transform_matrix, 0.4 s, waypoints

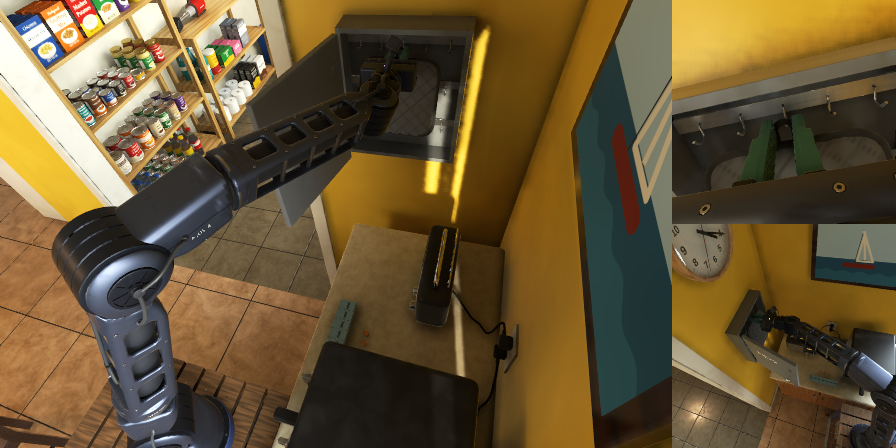R 928 -449 600, 100 -1 -2, -1 -100 1, 17. Camera 101 -623 1031, 57 28 -77, 31 -94 -12
matrix: 0.019 -0.014 1.000 0.928 0.005 -1.000 -0.014 -0.449 1.000 0.006 -0.019 0.600; gripper: 0.017

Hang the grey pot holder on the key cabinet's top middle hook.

matrix: 0.018 -0.015 1.000 0.952 0.005 -1.000 -0.015 -0.449 1.000 0.005 -0.018 0.597; gripper: 0.001
